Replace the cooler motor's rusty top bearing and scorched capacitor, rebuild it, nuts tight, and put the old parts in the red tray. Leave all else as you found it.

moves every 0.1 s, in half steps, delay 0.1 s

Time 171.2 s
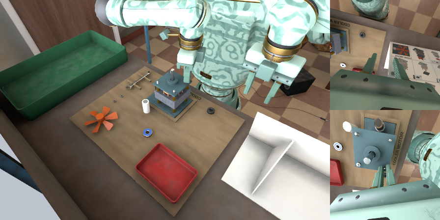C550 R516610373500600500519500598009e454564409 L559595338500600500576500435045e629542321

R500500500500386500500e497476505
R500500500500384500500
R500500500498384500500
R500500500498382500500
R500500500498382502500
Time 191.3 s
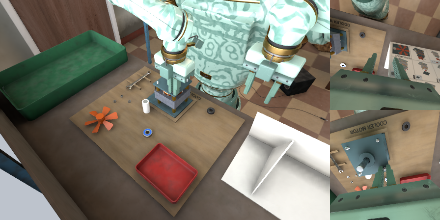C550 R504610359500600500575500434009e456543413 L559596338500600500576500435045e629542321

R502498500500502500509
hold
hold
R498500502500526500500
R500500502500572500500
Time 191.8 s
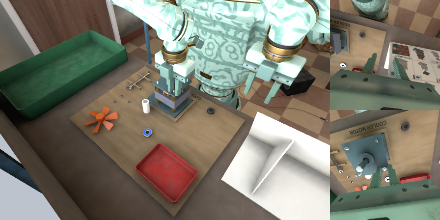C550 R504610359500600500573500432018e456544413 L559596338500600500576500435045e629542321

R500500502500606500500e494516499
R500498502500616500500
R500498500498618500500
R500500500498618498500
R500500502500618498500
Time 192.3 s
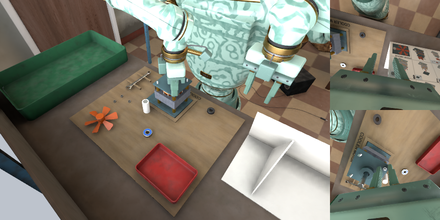C550 R504610359500600499474499404018e455547412 L559596338500600500576500435045e629542321

R500500502500618500500
R502498500500618500500
R500498500500618500500e495522497
R500500502500618498500
R500500502500618498500
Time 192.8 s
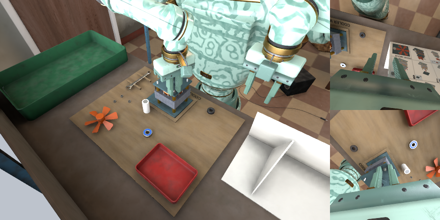C550 R504610359500600500405500469018e454552412 L559596338500600500576500435045e629542321

R500498502500616500500
R500500500500616500500
R502500500500618500500
R500500502500618500500
R500498502500618500500
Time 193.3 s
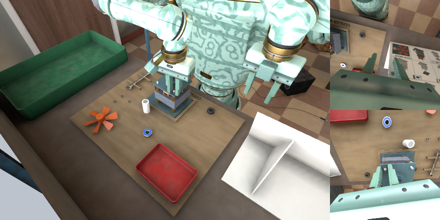C550 R504610359500600500428500570018e453557411 L559596338500600500576500435045e629542321

R500500502500618500500e499530496
R502500500500618498500
R500500500500616498500
R500498502500616500500
R500498502500618500500
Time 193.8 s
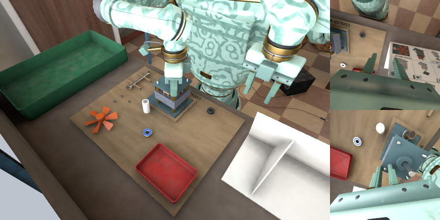C550 R504610359500600499528501596018e453565410 L559596338500600500576500435045e629542321

R502500500500618500500
R500500500502618498500
R500500502500592498500
R500500502500546500500
hold
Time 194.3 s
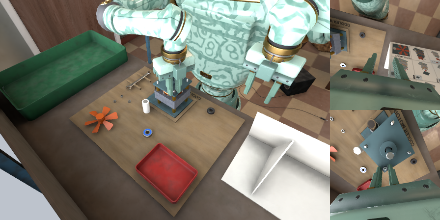C550 R504611359500600500595500531018e454571410 L559596338500600500576500435045e629542321

hold
hold
R500498500500498500482
hold
hold
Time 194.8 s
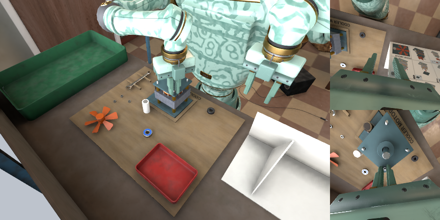C550 R504610359500600500595500531009e454570409 L559596338500600500576500435045e629542321

hold
R500498502500474500500
R500498502500428500500
R500498502500396502500e496478503
R500498502498384502500
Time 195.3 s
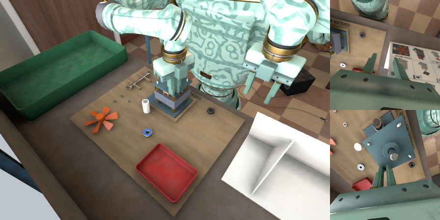C550 R504610359500600500572500570009e454568410 L559596338500600500576500435045e629542321

R500498500498382502500
R500498500500382502500
R500498500500384502500
R500498500500384500500
R500498500498382500500
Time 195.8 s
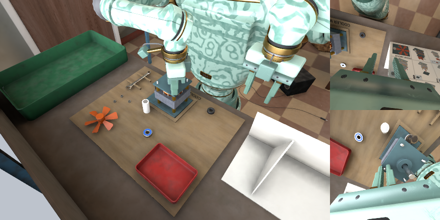C550 R504610359501600500472500596009e453560411 L559596338500600500576500435045e629542321

R500498500498382500500
R500498500498382502500
R500498500498382502500
R500498500498382502500e502484502
R500498500500382500500
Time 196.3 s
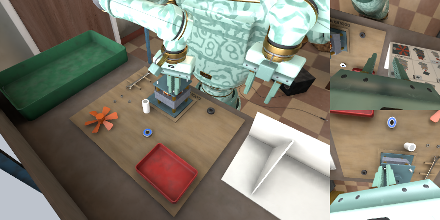C550 R504610360500600500400500508009e454553412 L559596338500600500576500435045e629542321

R500498500500382500500
R500498500500384500500
R502498500498382500500
R502498500498382500500
R502498500500382502500
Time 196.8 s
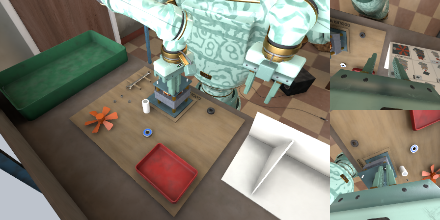C550 R504610359500600500447500415009e455548412 L559596338500600500576500435045e629542321

R502498500500382502500
R502498500500382500500
R502498500500382500500
R502498500500382500500
R502498500500382500500
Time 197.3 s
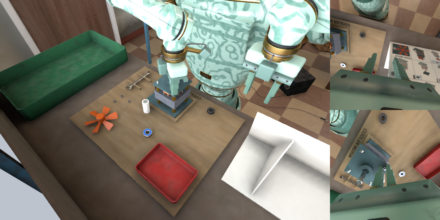C550 R504610359500600500551500414009e456544413 L559596338500600500576500435045e629542321

R502498502500410500500
R502498502500456500500
R502498502500488500500
hold
hold
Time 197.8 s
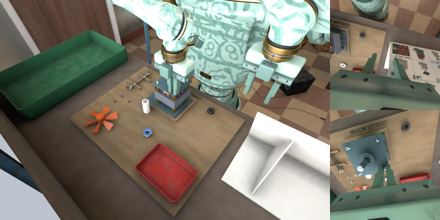C550 R504610359500600500575500434009e457543413 L559596338500600500576500435045e629542321

R502498502500500500510
R502498502500500500509
hold
hold
R498500500500528500500
R500500500500574500500
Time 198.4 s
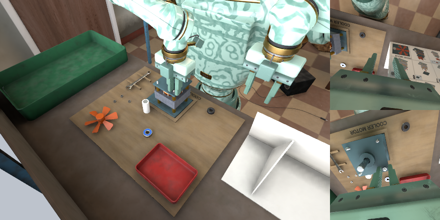C550 R504610359500600500573500432018e457543413 L559596338500600500576500435045e629542321

R500498500500606500500e494516499
R500498502500616500500
R500500502500618500500
R500500502500618498500
R500500500498618498500
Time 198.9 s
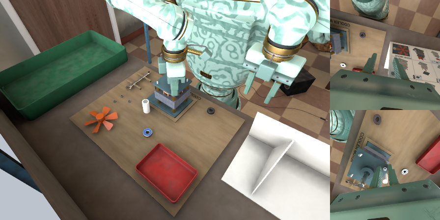C550 R504610359500600500484500401018e455547412 L559596338500600500576500435045e629542321

R500500500500618500500
R500498502500618500500
R500498502500616500500
R500500500500616500500
R502500500500618500500e495522497
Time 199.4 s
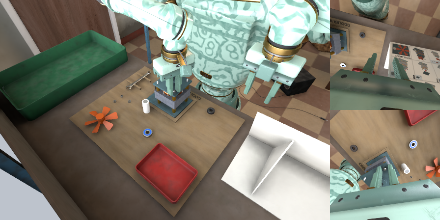C550 R504610359500600500405500468018e454551412 L559596338500600500576500435045e629542321

R502500502500618500500
R500498502500618500500
R500498500500618500500
R500500502500618500500
R500500502500618500500e497530496
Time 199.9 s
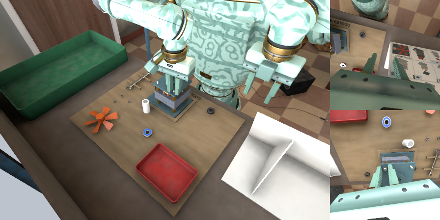C550 R504610359500600500428500570018e454556411 L559595338500600500576500435045e629542321

R500498500500618500500
R500500500500616498500
R500500502500616500500
R500500502500618500500
R502498500500618500500
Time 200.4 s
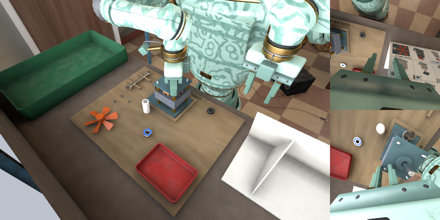C550 R504610359500600500528500596018e453564410 L559596338500600500576500435045e629542321

R502500500500618500500
R500500500500618500500
R500500502500592500500
R500500502500544500500
hold
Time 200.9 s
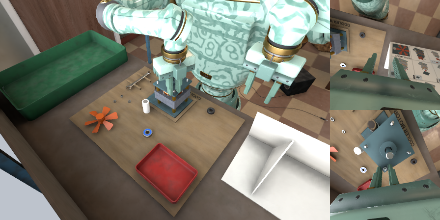C550 R504610359500600500595500532018e454569409 L559596338500600500576500435045e629542321

R500498502500500500500
hold
R500498500500500500482
hold
hold
hold
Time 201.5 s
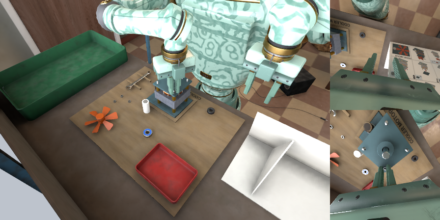C550 R504610359500600500595500531009e454569409 L559596338500600500576500435045e629542321

R500500502500474500500
R500500502500428500500
R500500502500394500500e498480502
R500500500500384500500
R500500500498382500500
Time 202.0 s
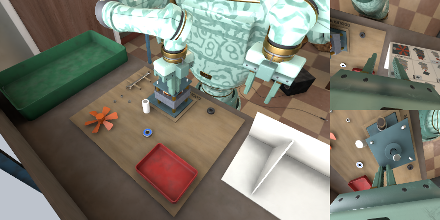C550 R504610359500600500564500577009e453565410 L559595338500600500576500435045e629542321

R500500500498382502500
R500500500498382502500
R500500500500382502500
R500500500500382502500
R500500500498382500500
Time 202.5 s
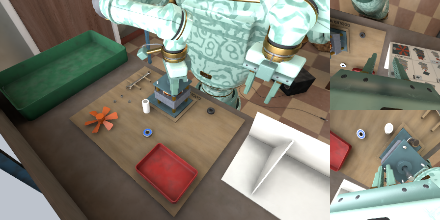C550 R504610359500600500461500592009e454557411 L559596338500600500576500435045e629542321

R500500500498384500500
R500500500498384500500
R500500500500382502500e502484502
R500500500500382502500
R500500500500382500500
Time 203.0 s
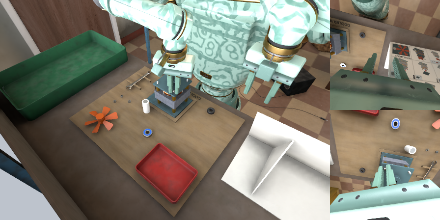C550 R504610359500600500400500508009e454552412 L559596338500600500576500435045e629542321

R502500500498382500500
R502500500498382500500
R502500500500382500500
R502500500500382500500
R502500500500382500500
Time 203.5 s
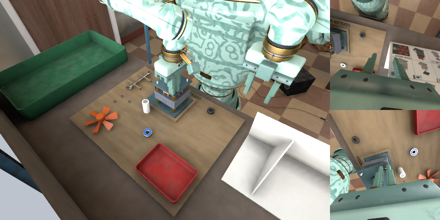C550 R504610359500600500447500415009e455547412 L559596338500600500576500435045e629542321

R502500500498382500500
R502500500498382500500
R502500500500382502500
R502500500500382502500
R502500500500408500500
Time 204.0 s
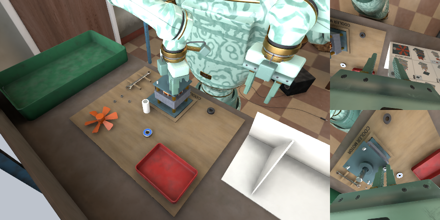C550 R504610359500600500551500414009e457543413 L559596338500600500576500435045e629542321

R502500502500456500500
R502500502500488500500
hold
hold
R502500500500502500510
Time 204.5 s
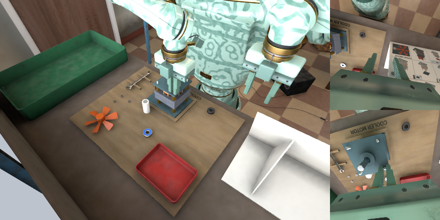C550 R504610359500600500575500434009e457543413 L559596338500600500576500435045e629542321

R502500500500502500509
hold
R500498502
R500498502500526498500
R500498502500572498500
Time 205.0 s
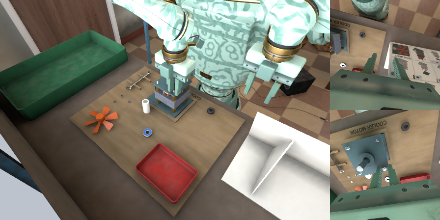C550 R504610359500600500573500432018e457543413 L559596338500600500576500435045e629542321

R500500500500606500500e492518499
R500498500500616500500
R500500500500618500500
R500498502500618500500
R500500502500618500500
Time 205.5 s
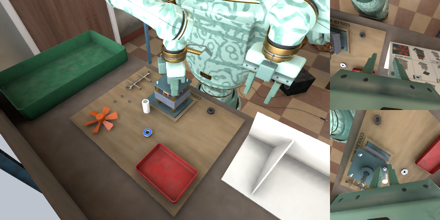C550 R504610359500600500474500404018e455547412 L559596338500600500576500435045e629542321

R500500502500618500500
R500498500498618500500
R500498500498618500500
R500500502500618498500
R500500502500618498500
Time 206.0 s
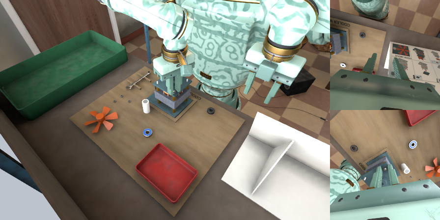C550 R504610359500600500405500469018e454550412 L559596338500600500576500435045e629542321

R500500502500618500500e499524494
R502500502500616500500
R502500500500616500500
R500498500500618500500
R500500502500618498500
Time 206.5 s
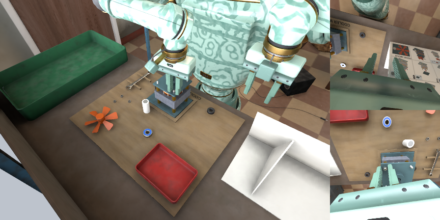C550 R504610359500600500428500569018e454556411 L559596338500600500576500435045e629542321

R500498502500618498500
R500500502502618500500
R500500500500618500500e499530496
R502500500500616500500
R500500500500616500500
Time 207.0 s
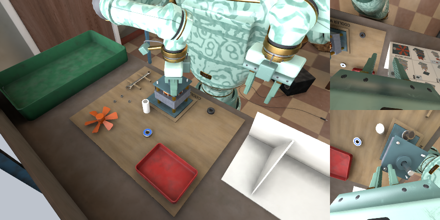C550 R504610359500600499529500596018e453563410 L559596338500600500576500435045e629542321

R500498502500618500500
R500498502500618498500
R500500502500592498500
R500500500500544500500
R500500500500512500500
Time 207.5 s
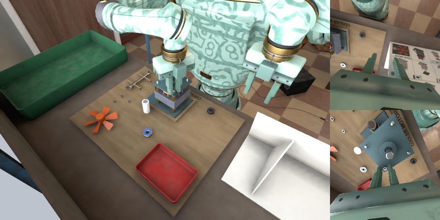C550 R504610359500600499595500532018e454569410 L559596338500600500576500435045e629542321

hold
R500498502
R500498502500498500482
hold
hold
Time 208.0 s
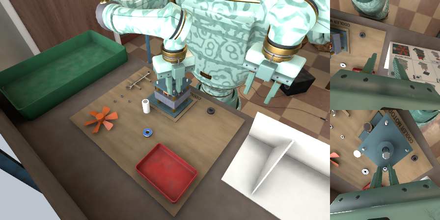C550 R504610359500600499595500531009e454569410 L559596338500600500576500435045e629542321

hold
R500500500500474500500
R500500500500428502500
R500500500500396502500
R500500500500384502500
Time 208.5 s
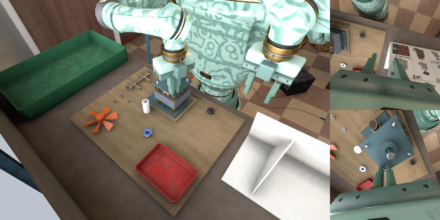C550 R504610359500600500579500562009e453565410 L559595338500600500576500435045e629542321

R500500500500382502500e500478502
R500500500500382500500
R500500500500382500500
R500500500498382500500
R500500500498384500500
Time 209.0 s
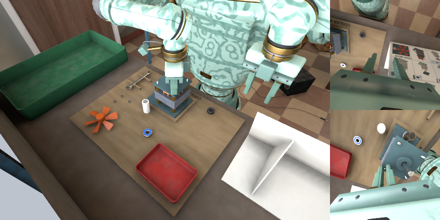C550 R504610359501600500481500598009e453559411 L559596338500600500576500435045e629542321

R500500500498384502500
R500500500498382502500
R500500500500382502500
R500500500500382500500
R500500500500382500500
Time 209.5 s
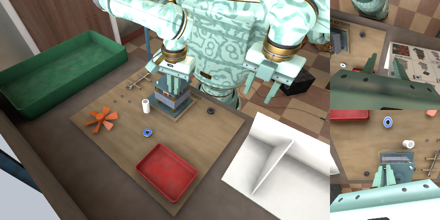C550 R504610359500600500404500529009e454552412 L559596338500600500576500435045e629542321

R500500500498382500500
R500500500498382500500
R500500500500382500500
R500500500500384502500
R500500500500384502500e504492499
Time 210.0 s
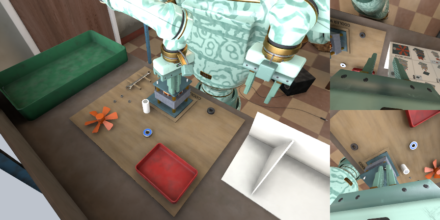C550 R504610359500600500430500429009e455547412 L559596338500600500576500435045e629542321

R500500500500382500500
R500500500500382500500
R500500500498382500500
R500500500500382500500
R500502500500382500500
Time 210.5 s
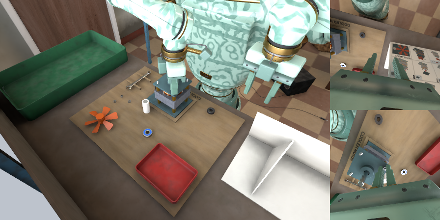C550 R504610359500600500531500405009e456544413 L559595338500600500576500435045e629542321

R500502500500408500500
R500502500500454500500
hold
hold
R500500500500500500500
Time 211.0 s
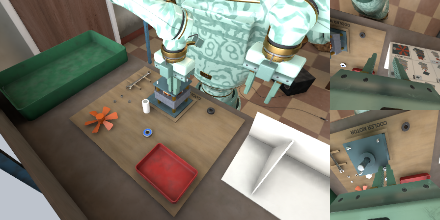C550 R504609359500600500575500434009e457543413 L559596338500600500576500435045e629542321

hold
hold
hold
R500500500500500500500
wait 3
R500500500500500500510
R500500500500500500509
hold
R500498502498530500500
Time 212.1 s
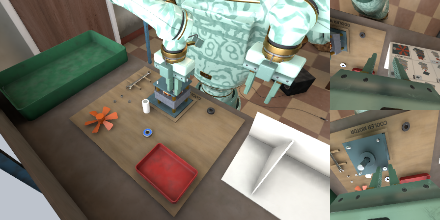C550 R504610359500600500575500434018e457543413 L559596338500600500576500435045e629542321

R502500502498576500500
R502500502500604500500
R500500502500612500500
R500500502500614500500
R500500500500614498500
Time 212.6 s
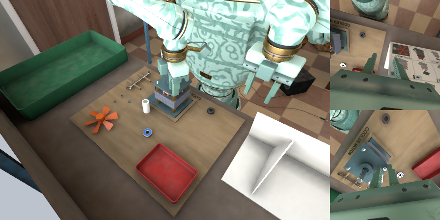C550 R504610359500600500507500400018e456545413 L559596338500600500576500435045e629542321

R500500500500614498500
R500498502500612500500
R500498502500612500500
R500500502500614500500
R500500500500614500500e495520497
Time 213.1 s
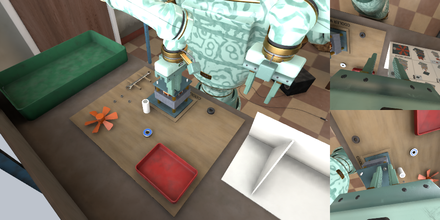C550 R504610359500600500417500444018e455548412 L559596338500600500576500435045e629542321

R500500500500612500500
R500500500500612500500
R502498502500612500500
R502498502500614500500
R500498500500614500500
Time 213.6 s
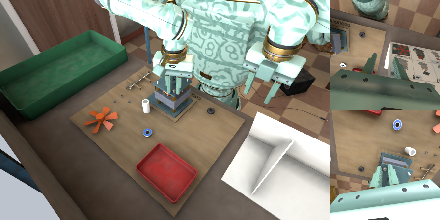C550 R504610359500600500410500544018e454553412 L559596338500600500576500435045e629542321

R500500502500612500500
R500500502500612500500e497528496
R500500502500612500500
R500500500500612500500
R502500500500584500500
